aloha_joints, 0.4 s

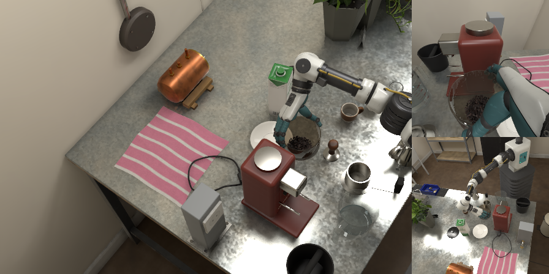R joints 18 79 54 119 -100 -38, 313 -595 192, -24 52 -82, 92 39 -2, 96, tips 16 -18 119, 22 119 114, 4 117 119, -13 114 117, -29 114 96. Torso joints 420. Camera 570 232 1629, 3 -52 -85, -99 13 -11
[0.316, 1.381, 0.942, 2.084, -1.752, -0.666, 1.00, 0.016, -0.018, 0.119, 0.022, 0.119, 0.114, 0.004, 0.117, 0.119, -0.013, 0.114, 0.117, -0.029, 0.114, 0.096, 0.420]

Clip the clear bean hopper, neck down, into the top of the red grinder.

[0.701, 1.363, 0.920, 1.812, -1.805, -0.333, 1.00, 0.015, 0.009, 0.126, 0.021, 0.097, 0.121, 0.005, 0.096, 0.122, -0.011, 0.106, 0.120, -0.029, 0.114, 0.096, 0.420]
